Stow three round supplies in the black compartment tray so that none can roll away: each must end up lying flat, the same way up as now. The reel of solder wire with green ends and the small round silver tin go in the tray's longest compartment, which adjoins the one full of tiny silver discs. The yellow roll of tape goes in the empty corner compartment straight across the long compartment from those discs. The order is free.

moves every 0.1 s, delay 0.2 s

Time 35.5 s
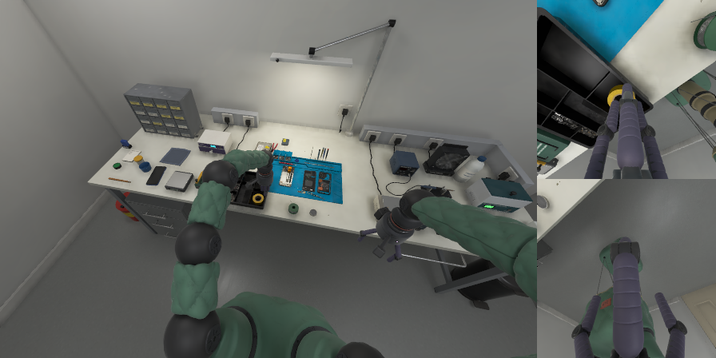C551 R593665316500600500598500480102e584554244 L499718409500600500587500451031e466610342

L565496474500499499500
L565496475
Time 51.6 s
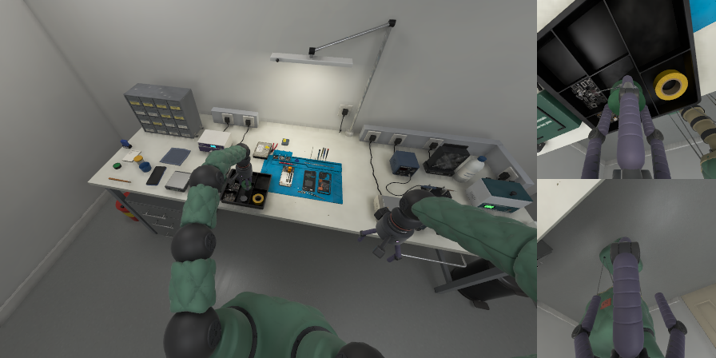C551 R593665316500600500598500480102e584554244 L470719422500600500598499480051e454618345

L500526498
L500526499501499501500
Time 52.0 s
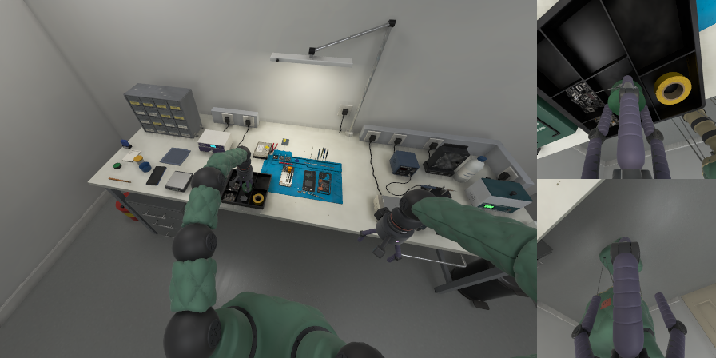C551 R593665316500600500598500480102e584554244 L470724421500600499598499480051e455622346

L499507499501500500506
hold
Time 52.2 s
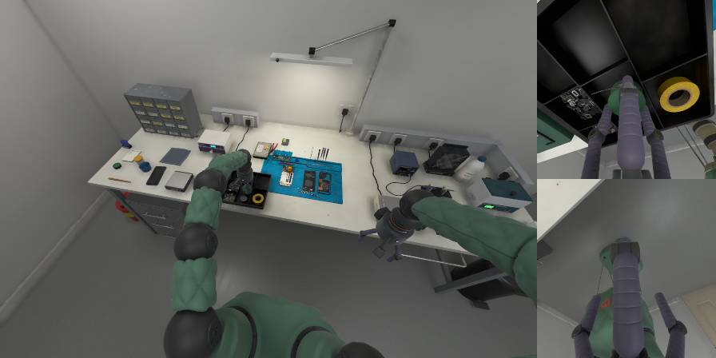C551 R593665316500600500598500480102e584554244 L471729421500600500598500480051e455625346

L500499499500500500500
hold
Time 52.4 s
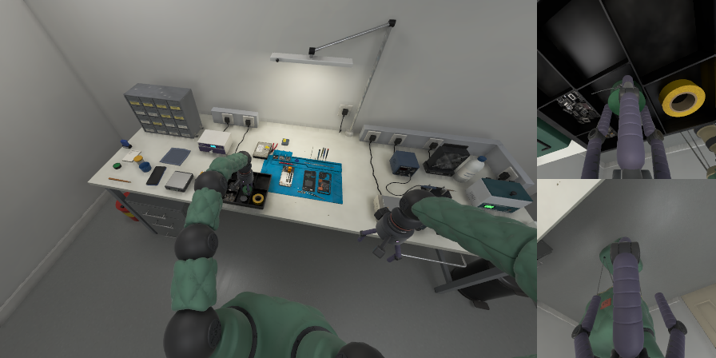C551 R593665316500600500598500480102e584554244 L470731421500600500598500480055e455626346

hold
hold
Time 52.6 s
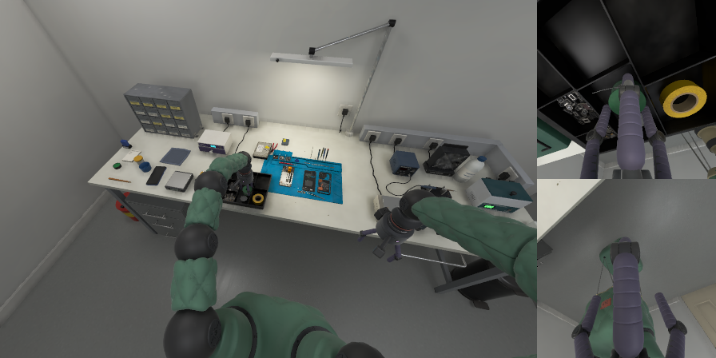C551 R593665316500600500598500480102e584554244 L470731421500600500598500480057e455626346

hold
L499484499
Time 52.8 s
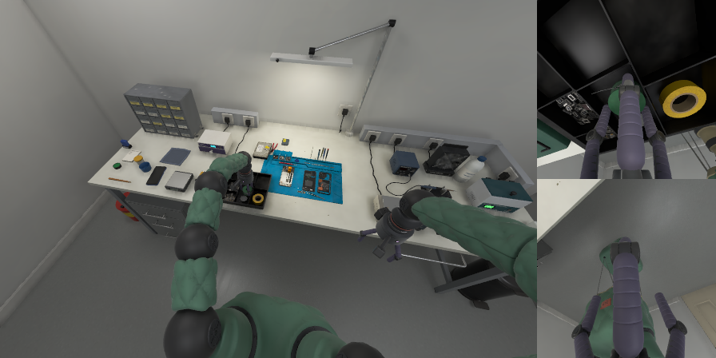C551 R593665316500600500598500480102e584554244 L470731421500600500598500480057e455627346

L497468497500500500523
L488452493
L477445485
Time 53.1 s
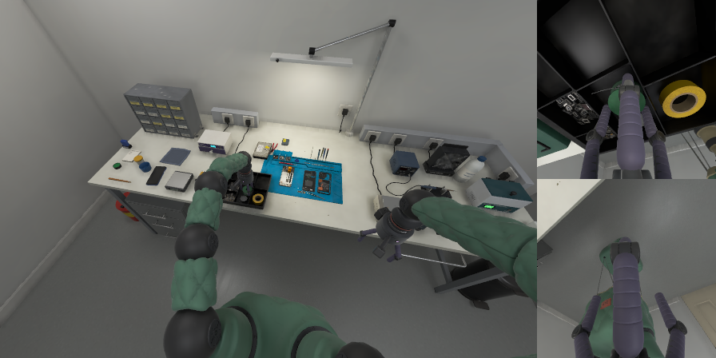C551 R593665316500600500598500480102e584554244 L470731421500600500598500480057e455626346

L465445477
L458448473
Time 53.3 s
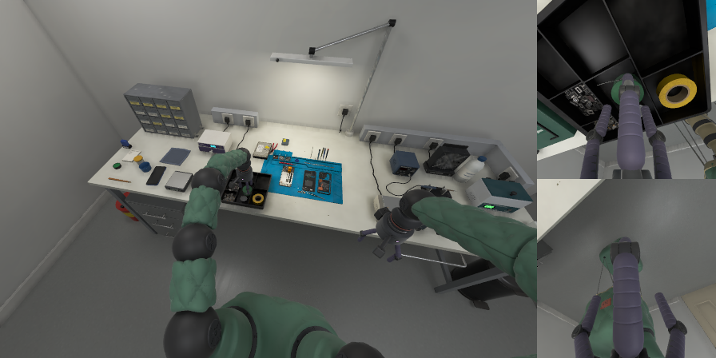C551 R593665316500600500598500480102e584554244 L469723421500600500598500480057e454620345

L453451470
L453455470
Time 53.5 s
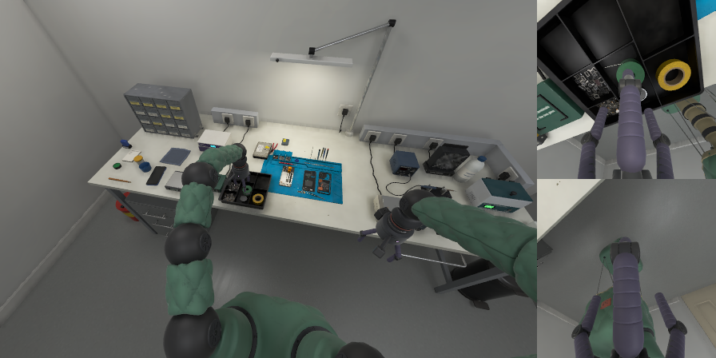C551 R593665316500600500598500480102e584554244 L464714418500600500598500480078e449610342

L459462473
L468470479
